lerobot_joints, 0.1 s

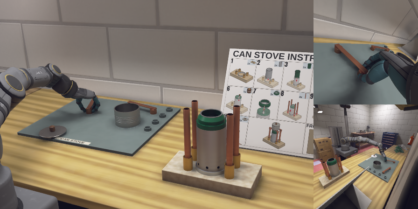R joints -36 79 -40 32 1 48 94, 708 194 26, 31 18 -93, 60 -80 5, 17, tips 13 24 104, 17 55 105, 3 54 105. Torso joints 524. Base. Camera -420 -670 573, 83 43 -36, 44 -90 -5
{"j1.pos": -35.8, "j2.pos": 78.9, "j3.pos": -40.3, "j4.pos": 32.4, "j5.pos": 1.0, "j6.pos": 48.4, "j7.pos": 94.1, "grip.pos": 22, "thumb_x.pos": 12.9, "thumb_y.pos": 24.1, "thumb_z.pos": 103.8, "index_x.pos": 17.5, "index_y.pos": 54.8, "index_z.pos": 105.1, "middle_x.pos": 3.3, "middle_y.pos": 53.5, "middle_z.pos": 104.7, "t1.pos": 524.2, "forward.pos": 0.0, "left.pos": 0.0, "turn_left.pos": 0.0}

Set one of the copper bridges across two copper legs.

{"j1.pos": -40.1, "j2.pos": 73.7, "j3.pos": -40.9, "j4.pos": 44.3, "j5.pos": 0.5, "j6.pos": 43.0, "j7.pos": 94.1, "grip.pos": 3, "thumb_x.pos": 13.7, "thumb_y.pos": 31.8, "thumb_z.pos": 101.9, "index_x.pos": 17.1, "index_y.pos": 49.0, "index_z.pos": 103.3, "middle_x.pos": 3.4, "middle_y.pos": 51.6, "middle_z.pos": 104.5, "t1.pos": 524.2, "forward.pos": 0.0, "left.pos": 0.0, "turn_left.pos": 0.0}
